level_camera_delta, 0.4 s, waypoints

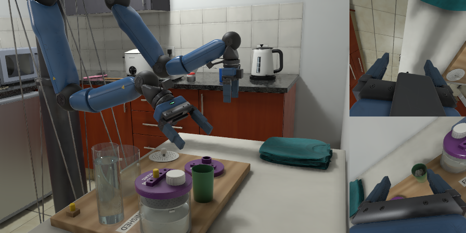R 43 277 869, 59 58 -56, -76 17 -63, 94. L 221 272 1354, 0 100 0, -44 0 -90, 94. Base. Camera 456, -1 25 97, 100 4 0

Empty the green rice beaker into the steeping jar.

R491580495464527499500 L500500500 B500500500
